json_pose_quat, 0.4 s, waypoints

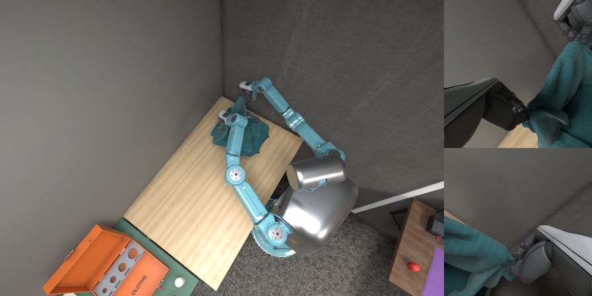R 747 -299 240, 14 0 -99, 99 0 14, 0, tips 15 28 124, 21 43 123, 4 44 124. L 685 -60 256, 14 -1 -99, -99 6 -14, 0, tips 16 -35 124, 22 -50 125, 4 -46 125. Base. Camera 196 435 1385, 30 -29 -91, -72 -69 -2
{"right": {"position": [0.747, -0.299, 0.240], "rotation": [0.049, 0.706, 0.705, 0.049], "gripper": 0.000, "thumb": [0.015, 0.028, 0.124], "index": [0.021, 0.043, 0.123], "middle": [0.004, 0.044, 0.124]}, "left": {"position": [0.685, -0.060, 0.256], "rotation": [0.048, -0.685, 0.725, -0.052], "gripper": 0.000, "thumb": [0.016, -0.035, 0.124], "index": [0.022, -0.050, 0.125], "middle": [0.004, -0.046, 0.125]}, "base": [0.000, 0.000, 0.000]}

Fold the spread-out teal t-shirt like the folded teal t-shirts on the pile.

{"right": {"position": [0.721, -0.306, 0.223], "rotation": [0.001, 0.708, 0.706, 0.001], "thumb": [0.020, 0.069, 0.105], "index": [0.017, 0.021, 0.109], "middle": [0.005, 0.033, 0.117]}, "left": {"position": [0.657, -0.066, 0.237], "rotation": [0.001, -0.694, 0.720, 0.002], "thumb": [0.021, -0.075, 0.102], "index": [0.017, -0.020, 0.109], "middle": [0.006, -0.033, 0.117]}}
